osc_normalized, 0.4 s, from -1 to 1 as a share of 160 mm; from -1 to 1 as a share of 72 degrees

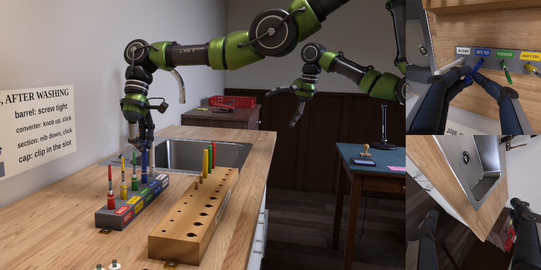R 393 -339 201, 67 -27 -70, 64 -27 72, 126, tips 0 -75 146, 12 74 147, -12 74 147. L 721 186 143, -1 -27 -96, 2 96 -27, 0, tips 0 8 144, 12 -12 146, -12 -7 146. Base. Camera 306 1034 365, 27 -94 -20, -96 -28 2

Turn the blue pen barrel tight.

[0.000, 0.000, 0.000, 0.000, 0.000, 0.000, -1.00, 0.000, 0.000, 0.000, 0.000, 0.000, 0.000, 0.000, 0.000, 0.000, 0.013, -0.012, 0.000, 0.003, 0.001, -0.655, 1.00, 0.000, 0.000, 0.000, 0.000, 0.000, 0.000, 0.000, 0.000, 0.000, 0.000, 0.000, 0.000]
